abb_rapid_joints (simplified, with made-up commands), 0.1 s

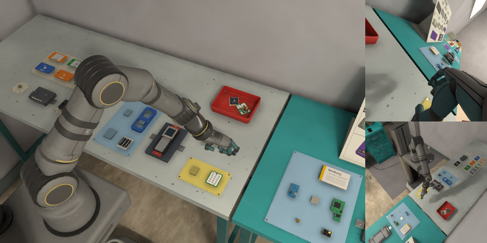R joints 24 38 2 110 102 -32 -54, 451 -250 53, 4 -1 -100, 18 -98 2, 30, tips 13 10 91, 13 69 92, 5 36 62. Torso joints 575. Base. Camera -122 -498 962, 53 36 -77, 49 -87 -7
MoveAbsJ [24.0,37.5,1.6,110.1,102.1,-31.7,-54.0], v10, fine, tool0;
g_MoveTo 30.0;
Set_thumb [12.5,10.0,90.9];
Set_index [12.8,68.7,91.6];
Set_middle [5.3,36.4,62.1];
Set_torso [574.9];
Set_base [0.0,0.0,0.0];

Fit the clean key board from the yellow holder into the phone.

MoveAbsJ [23.8,35.8,-1.6,118.3,99.5,-32.3,-43.1], v400, fine, tool0;
g_MoveTo 29.9;
Set_thumb [12.5,9.9,90.9];
Set_index [12.5,68.9,91.6];
Set_middle [5.3,36.4,62.2];
Set_base [0.1,0.1,0.0];
